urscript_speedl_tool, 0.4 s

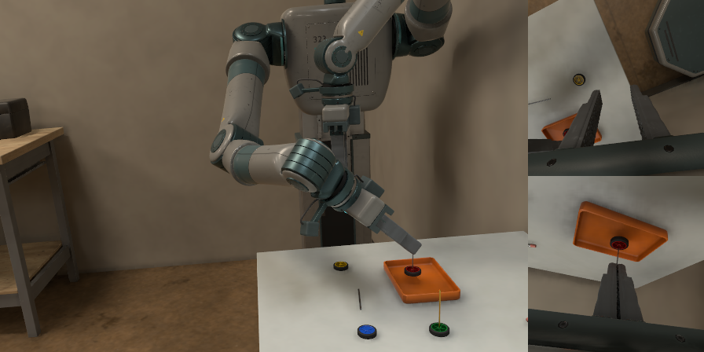R 236 377 834, 70 68 22, -29 -1 96, 1. L 140 303 1013, 1 100 0, 24 0 97, 44. Camera 458, -2 27 96, 100 8 0

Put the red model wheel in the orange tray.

speedl(in_tool([0.014, -0.002, 0.028, 0.00, 0.00, 0.00]), a=5) # right
rq_move(255) # right
speedl(in_tool([0.000, 0.000, 0.000, 0.00, 0.00, 0.00]), a=5) # left
rq_move(168) # left
